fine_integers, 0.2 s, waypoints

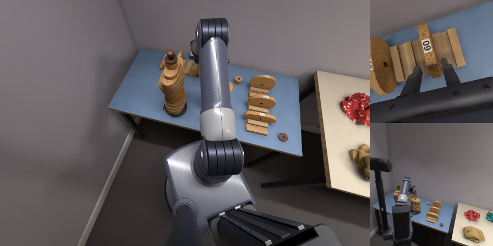R 720 -221 143, 41 -28 -87, -56 -83 1, 39. Base. Camera -1 133 876, 40 -14 -91, -33 -94 0
71998,-22080,14347,27655,-8524,7315,3925,0,0,0

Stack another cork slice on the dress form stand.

73501,-23238,11347,27657,-8522,7308,3925,0,-4,4
